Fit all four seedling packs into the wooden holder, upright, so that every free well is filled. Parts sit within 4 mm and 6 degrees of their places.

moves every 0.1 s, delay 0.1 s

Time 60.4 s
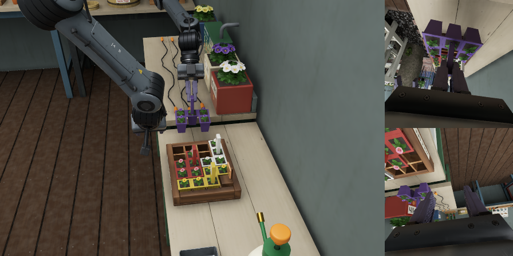C538 R468676475491577563401500485060e434557426 L501679522505575434600500507011e472624642

L499489471499498500500
L498493462500497500500
L498497457500497500500
L498499458500497500500
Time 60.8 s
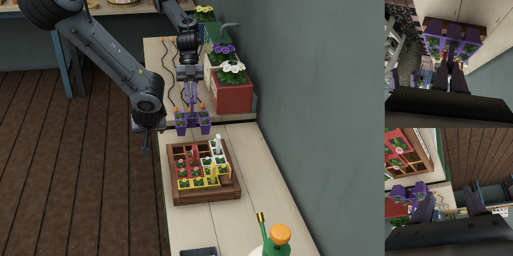C538 R468676475491577563401500485060e434558426 L500675508507574434599500511011e473625628

L499499463
L499499472500498500500
L499500481
L499503491
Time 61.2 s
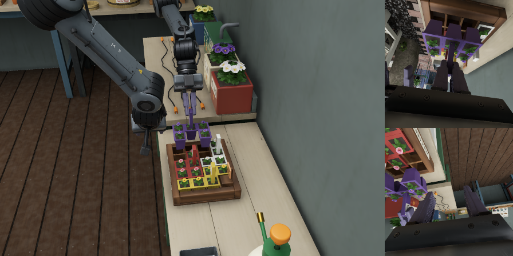C538 R468675475491577563401500485060e434558426 L500675494509575434599500514011e474624617

L500506497
hold
L500501500
hold
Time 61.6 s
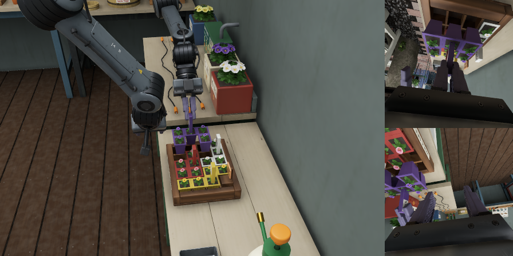C538 R468675475491577563401500485060e434558426 L500677491509575434599500514011e475623615

hold
L500501500
L500504500499500500500
L500508500
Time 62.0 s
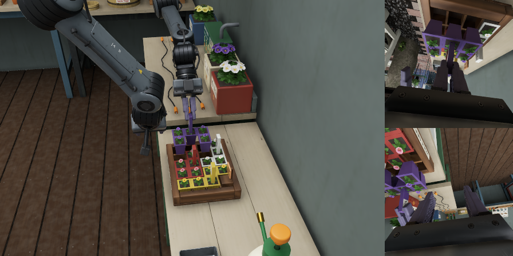C538 R468675475491577563401500485060e434557426 L500678491509574434599500514011e474623615

L500512500
L500515500
L500517500
L500518500
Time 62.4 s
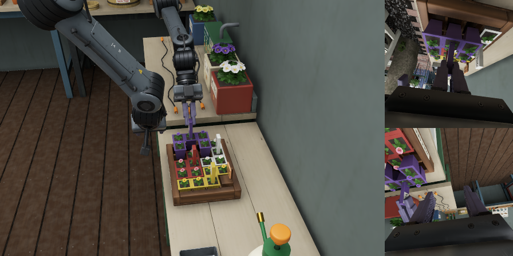C538 R468675475491577563401500485060e434557426 L500684491509574433599500514011e475623614

L500518500
L500516500
L500513500
L500508500
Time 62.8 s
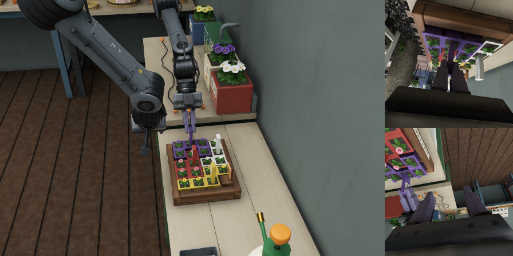C538 R468675475491577563401500485060e434557426 L500691491509574433599500514011e475623612

L500504500
L500502500
hold
L500502500500500500500
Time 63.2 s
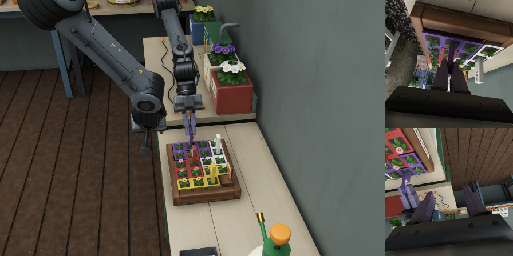C538 R468676475491577563401500485060e434558426 L500693491509574433599500514012e475622611

L500501500
L500501500500500500515
hold
hold
hold
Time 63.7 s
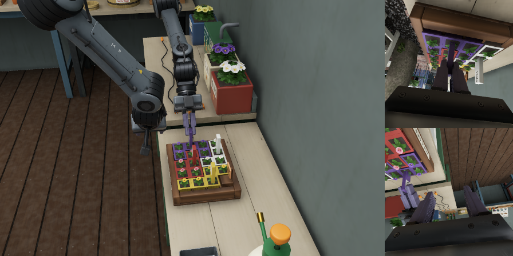C538 R468676475491577563401500485060e434558426 L500693492510574433599500514015e475623611

hold
hold
L500499500
L500494500
L500487500
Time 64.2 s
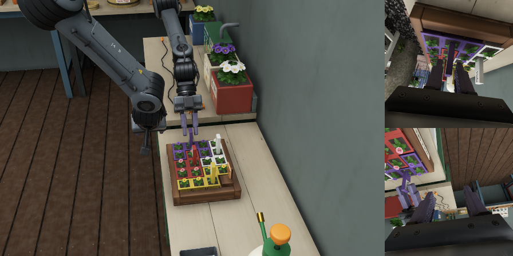C538 R468675475491577563401500485060e434557426 L500693491510574433599500514026e475623611

L499476502
L499467505500500500533
L498463511e500504519
L498462516
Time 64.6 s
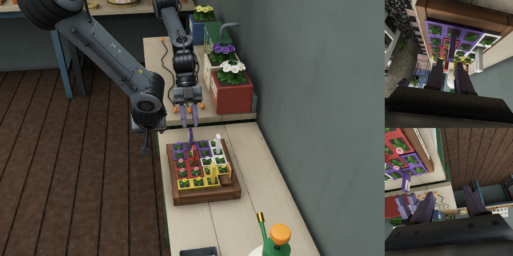C538 R468675475491577563401500485060e434557426 L499683492510574433599500514026e474623615

L497464520
L497467520
L498476515
L499486509
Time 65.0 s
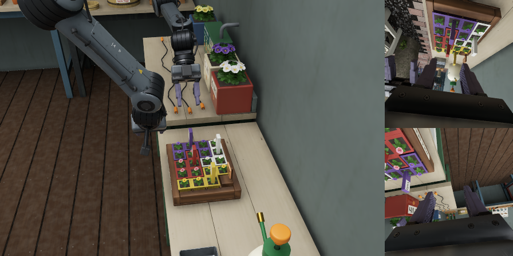C538 R468675475491577563401500485060e434557426 L498667501510574433599500514056e472625625

L500493504
L500498501
hold
hold
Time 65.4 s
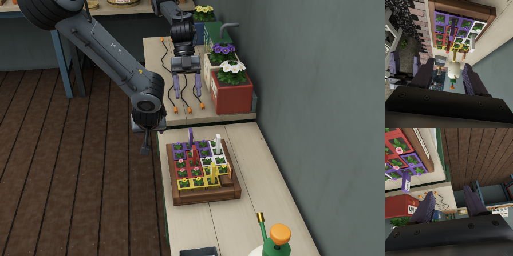C538 R468675475491577563401500485060e434557426 L498663503510574433599500514059e472625627

hold
hold
hold
hold
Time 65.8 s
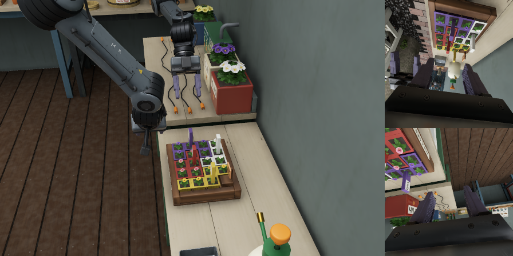C538 R468675475491577563401500485060e434557426 L498663503509574433599500514059e472625627

hold
hold
hold
hold
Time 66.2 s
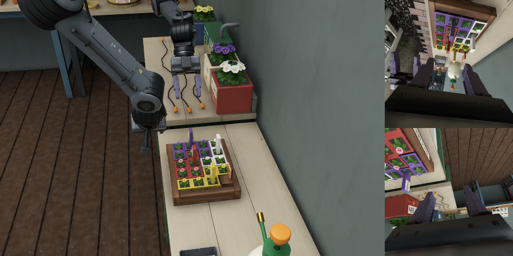C538 R468675475491577563401500485060e434557426 L498663503509574433599500514059e472625627

done
